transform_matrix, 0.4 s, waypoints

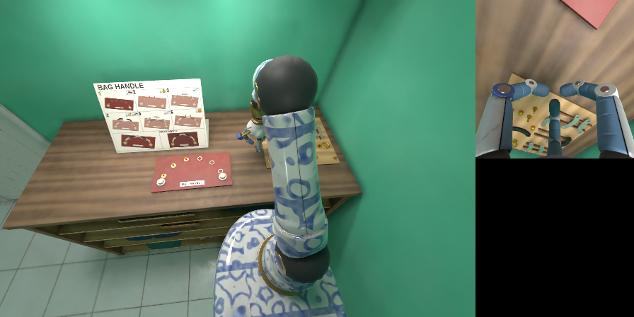R 513 14 67, 0 1 -100, 100 1 0, 19, tips 0 -18 133, 15 9 132, -15 9 133. Base. Head -6 56. Camera 11 144 711, 56 -6 -82, -10 -99 0
matrix: -0.009 1.000 0.003 0.513 1.000 0.009 0.006 0.014 0.006 0.003 -1.000 0.067; gripper: 0.019; thumb: 0.000 -0.018 0.133; index: 0.015 0.009 0.132; middle: -0.015 0.009 0.133
base: 0.000 0.000 0.000
head: -0.101 0.970

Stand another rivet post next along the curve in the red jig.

matrix: -0.008 1.000 0.002 0.515 1.000 0.008 0.001 -0.096 0.001 0.002 -1.000 0.057; gripper: 0.020; thumb: 0.000 -0.018 0.132; index: 0.015 0.008 0.132; middle: -0.016 0.009 0.133
